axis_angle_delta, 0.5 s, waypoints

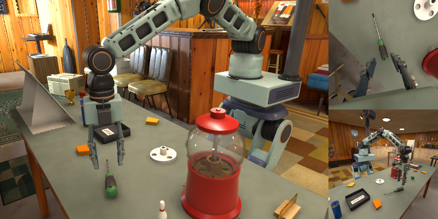R 671 77 107, 0 0 -100, -96 28 0, 54. Base. Camera 864 665 486, -51 -78 -36, -84 55 0

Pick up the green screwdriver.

position: 0.0 0.1 -2.7; rotation: -0.05 -0.53 0.85 0.2
base: 0.0 0.0 0.0
